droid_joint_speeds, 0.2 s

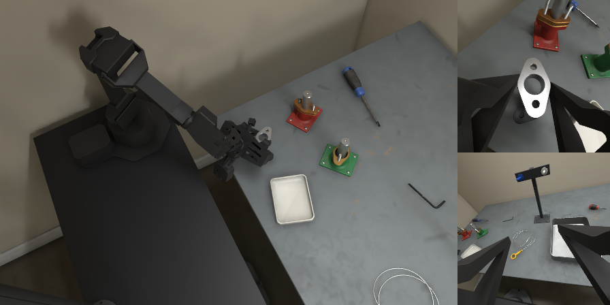R joints -66 -60 134 64 88 109, 262 -477 317, 88 22 -42, 24 -97 -1, 66. L joints 59 8 118 128 -55 110, 367 220 76, 63 21 -75, 34 -94 2, 41. Camera 140 -240 1086, 11 42 -90, 89 -44 -9

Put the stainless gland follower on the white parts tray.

[0.00, 0.00, 0.00, 0.00, 0.00, 0.00, 0.00, 0.31, 0.28, -0.49, 0.03, 0.07, -0.40, 0.45]
